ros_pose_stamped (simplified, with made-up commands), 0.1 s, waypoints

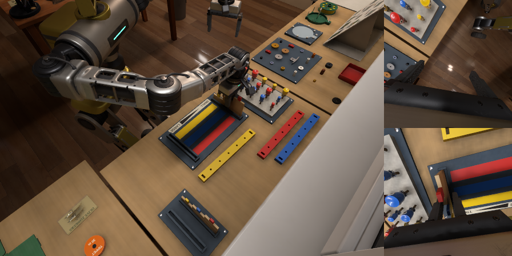R 489 56 864, 1 -1 -100, -43 -90 0, 22. L 379 330 982, 0 0 -100, -100 3 0, 110. Base. Camera 543 -525 1527, -20 52 -83, 95 32 -2
right_pose: {position: {x: 0.4892, y: 0.0565, z: 0.8636}, orientation: {x: 0.975, y: -0.222, z: 0.006, w: 0.002}}
right_gripper: {position: 0.0223}
left_pose: {position: {x: 0.3793, y: 0.3298, z: 0.9819}, orientation: {x: 0.696, y: -0.718, z: 0.001, w: 0.001}}
left_gripper: {position: 0.1100}
base: {forward: 0.0000, left: 0.0000, turn_left: 0.000}

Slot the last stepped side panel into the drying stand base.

right_pose: {position: {x: 0.4893, y: 0.0566, z: 0.8806}, orientation: {x: 0.975, y: -0.223, z: 0.005, w: 0.000}}
left_pose: {position: {x: 0.3798, y: 0.3305, z: 0.9818}, orientation: {x: 0.700, y: -0.714, z: 0.000, w: 0.002}}
base: {forward: 0.0007, left: 0.0000, turn_left: 0.001}
